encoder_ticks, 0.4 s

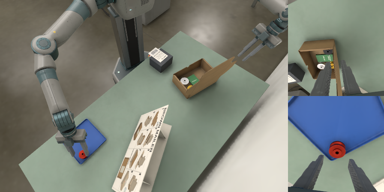R joints 94 61 -118 57 94 -49 28, 713 -723 64, 35 -19 -92, 49 87 0, 62. L joints 97 31 -96 43 124 -92 -76, 767 275 234, -10 -47 -88, 99 0 -12, 24. Torso joints 692. Base. Camera 1050 -484 1000, -42 21 -88, 52 85 -5
3116,2743,708,2698,3116,1490,2370,62,3148,2403,955,2538,3463,1000,1189,24,692,0,0,2048

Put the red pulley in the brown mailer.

3114,2742,705,2699,3111,1496,2378,62,3148,2403,955,2538,3464,1000,1189,24,692,0,0,2048
